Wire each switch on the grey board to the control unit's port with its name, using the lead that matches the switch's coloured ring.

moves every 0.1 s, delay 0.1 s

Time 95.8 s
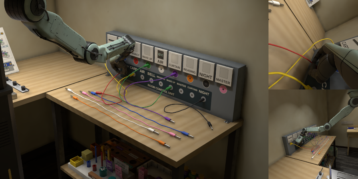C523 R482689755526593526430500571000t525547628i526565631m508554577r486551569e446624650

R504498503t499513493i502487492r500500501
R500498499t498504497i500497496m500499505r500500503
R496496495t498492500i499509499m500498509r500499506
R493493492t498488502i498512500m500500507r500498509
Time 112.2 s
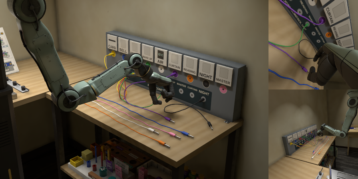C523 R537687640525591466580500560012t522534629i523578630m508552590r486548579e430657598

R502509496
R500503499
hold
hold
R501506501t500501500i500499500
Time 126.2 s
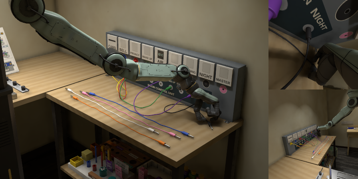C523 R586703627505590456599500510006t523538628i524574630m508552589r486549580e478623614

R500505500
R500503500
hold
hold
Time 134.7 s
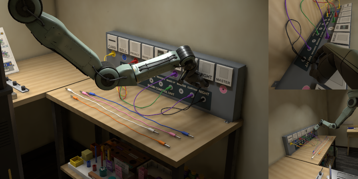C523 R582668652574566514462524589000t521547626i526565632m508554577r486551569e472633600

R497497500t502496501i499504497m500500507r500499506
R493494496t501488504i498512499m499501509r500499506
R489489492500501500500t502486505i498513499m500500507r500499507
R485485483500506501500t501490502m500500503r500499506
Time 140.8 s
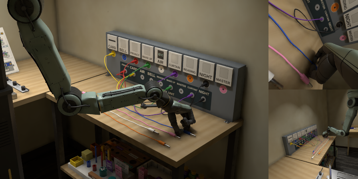C523 R557704606532590470569500572000t523542629i524570630m508552590r486549579e436656588

Rt500503500i501495501
Rt500504500i501495501
Rt500502498i500498499
Rt501506496i501495497m500500497r500500497
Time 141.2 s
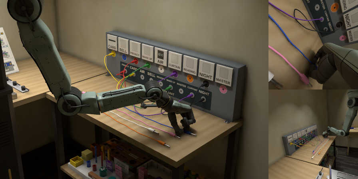C523 R557703606532590470569500572000t522543630i525567631m508552590r486549579e436656588

Rt502510494i502492495m500499496
R499500500m500500496r500500496
R499497500t502511494i501491495m500500496r500500497
R500492500t501508496i500493496m500500496r500500497
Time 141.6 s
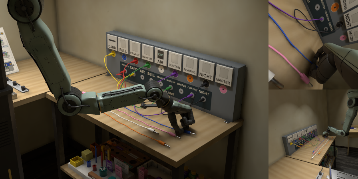C523 R556704606531590470569500572000t522546628i526565630m508552585r487549576e436656588

R500487500t501504498i500496498m500500496r500500497
R500484500t501502499i501497499m500500496r500501497
R500483500m500500496r500501497
R500488500t501503499m500500496r500501497
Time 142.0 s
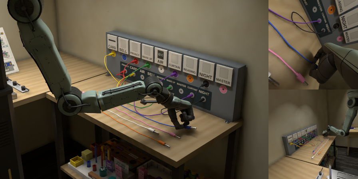C523 R556698606532590470569500572000t522546628i525565630m508552580r486549572e436656588

Rm500501497r500501497
hold
Rm500502499r500501498
R500499500
R493491499500499500500
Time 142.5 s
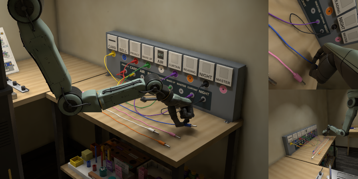C523 R556696606532590469569500572000t522546628i526565630m508554576r486551568e436656588

R483480498500498500500
R472468496500497500500t501504498i500496498r500501500
R465458495500496501500t501505498i500495498
R459455498500494501500t501506497i501494497
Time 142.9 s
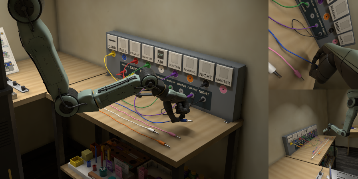C523 R549687605533590471567500574000t522546628i525565630m508554576r486551567e432657587

R457457502501494501500t501507497i501493497
R454463509501493502500t501508497i501492496
R452468517500492502500t502509496i502491495
R451476526500491502500t502510496
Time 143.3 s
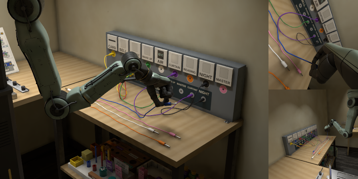C523 R528667608535590475558499581000t522546628i525565630m508554576r486552567e421660586

R452484534500490503500t502508497i502492496
R454492539501490503500t501505498i500495497m500499501r500499501
R456497542501490502500t501503499i500496498m500499503r500499503
R456500544501489502500m500499505r500498504
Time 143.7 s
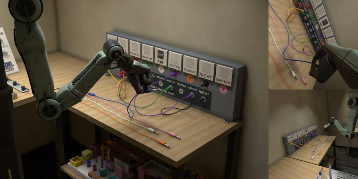C523 R507661623537591481546500589000t522547628i525565631m508554576r486551568e411661586

R457500544501489502500
R457501544501489502500m500500504r500499503
R457501545501490502500
R457500545501490503500r500500502
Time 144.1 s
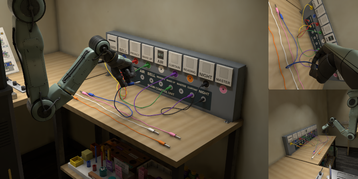C523 R489661642538592487531501595000t522547628i525565631m508553582r487550572e405661584

R457500545501489503500
R457501545501489502500
R457501545502489502500
R456500545502489502500
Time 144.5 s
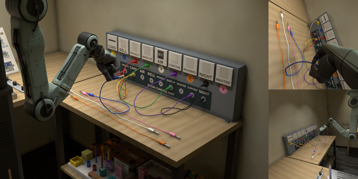C523 R470661662537593493516501599000t522547628i525565631m508553583r486550574e406661585

R457500545501489502500
R459501546501489503500
R461501548501489503500
R468501552501489502500
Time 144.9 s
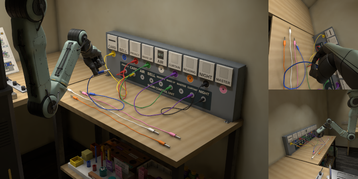C523 R454661679536593498503501600000t522547628i525565631m508553583r486550574e408661590

R477502556501488502500
R491503559500488503500
R506503560500489503500
R521503557501490502500
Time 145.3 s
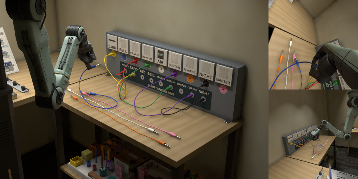C523 R444662703533594503486502599000t522547628i525565631m508553583r486550574e412658607

R531504553502491501500
R535504550502492501500
R536504548501493501500
R536504545501494501500
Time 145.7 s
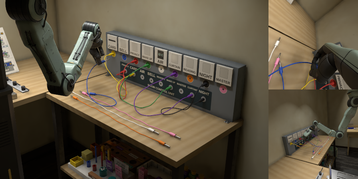C523 R455664726531595507472502596000t522547628i525565631m508553583r486550574e422651625

R535505542501494501500
R528506533
R520506522502498500500
R512505512
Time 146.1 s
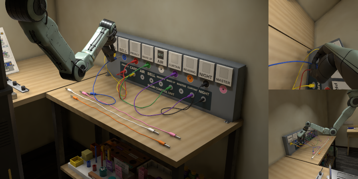C523 R469667744528596509465502594000t522547628i525565631m508553583r486550574e432640640

R506502506
R502501502
hold
Rm500500499r500500499
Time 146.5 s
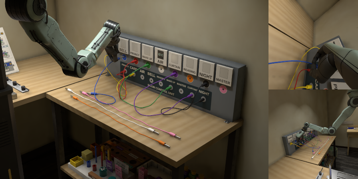C523 R473668747528595510464500593000t522547628i525565631m508553583r486550574e434638642

Rm500500498r500500498
R500500500
R502501502498494504500m500500498r500501498
R503501504496485510500
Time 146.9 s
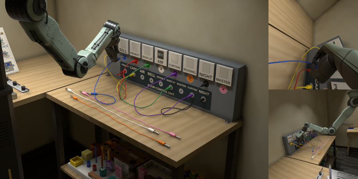C523 R473668747528595511464500593000t522547628i525565631m508553581r486550572e434638642

R506500506495483511500
R508500507496486509500
R507499507498492505500m500500501r500499501
R506498506499497502500r500499502
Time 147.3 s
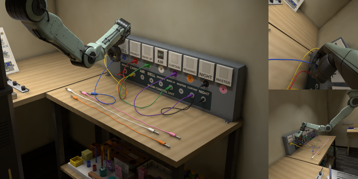C523 R475669750512599509444500583000t522547628i525565631m508553580r486551571e445624651

R504499504m500500502
hold
Rm500500499r500500499
hold
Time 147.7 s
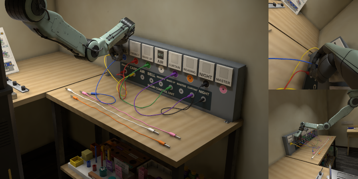C523 R476669752511599508442500582000t522547628i525565631m508553582r486550573e447622652

hold
R501499501503499497500
R502499503506497492500m500500501
R502499503507496490500r500500501
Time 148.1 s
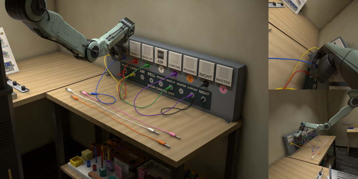C523 R477669752514598511442499581000t522546628i525565631m508553580r487550572e445624651

R503499503508495489500
R504498504508495489500t501505498
R505499505508495489500i501495497
R506499506508496491500t500506497i501494496
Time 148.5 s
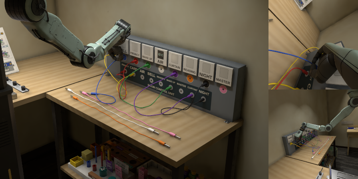C523 R478668754529593524436500577000t523546629i525566631m508553581r486550572e442630647

R506499505506497494500t500507497i501493496
R507498506505498495500
R509498507505498494500t499508496i501492496
R510499508505498494500t499509496
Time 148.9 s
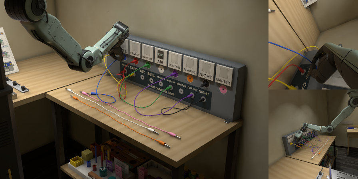C523 R479668755535588532432500574000t524546629i525565631m508553581r486550572e441632645

R512499510506499495500i501491496
R510499508504499497500
Rt499511495i502490495m500500499r500500499
hold
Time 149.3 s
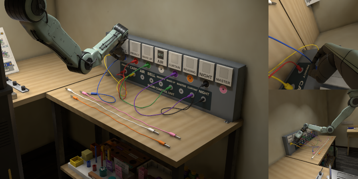C523 R481668757539583539430500571000t524545629i525565631m508553581r486550572e440634644

Rt499512494i502489494r500501499
Rm500500499r500501499
R503499502t498509495i500492494m500500501r501500500
R498499497t497500498i498500497m500499505r500500502
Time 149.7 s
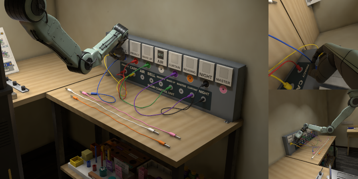C523 R481668757540583539430500571000t526546629i528564631m508553580r486551571e440634643

R494496494t497491502i498510500m499500507r500498507
R491493491t498489500i498513500m499500507
R487488484498503502500t499490501i497512501m500500505r500499505
R484484479495507505500t500496499i498505500
